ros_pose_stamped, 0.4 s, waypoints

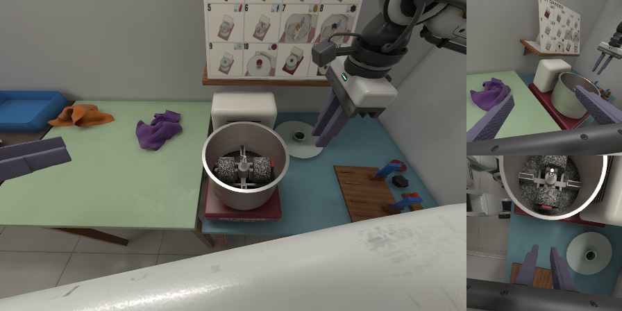R 366 -272 289, 0 0 -100, 98 -20 0, 25. L 388 276 346, 51 -79 -34, -66 -62 42, 128. Base. Camera 141 -14 593, 56 -11 -82, -19 -98 0
right_pose: {position: {x: 0.3656, y: -0.2718, z: 0.2886}, orientation: {x: -0.773, y: -0.634, z: -0.001, w: 0.001}}
right_gripper: {position: 0.0247}
left_pose: {position: {x: 0.3885, y: 0.2757, z: 0.3457}, orientation: {x: 0.791, y: -0.213, z: 0.427, w: 0.383}}
left_gripper: {position: 0.1280}
base: {forward: 0.0000, left: 0.0000, turn_left: 0.000}

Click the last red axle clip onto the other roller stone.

right_pose: {position: {x: 0.3479, y: -0.4138, z: 0.2327}, orientation: {x: -0.774, y: -0.634, z: 0.001, w: -0.002}}
right_gripper: {position: 0.0292}
left_pose: {position: {x: 0.3883, y: 0.2760, z: 0.3454}, orientation: {x: 0.791, y: -0.213, z: 0.427, w: 0.383}}
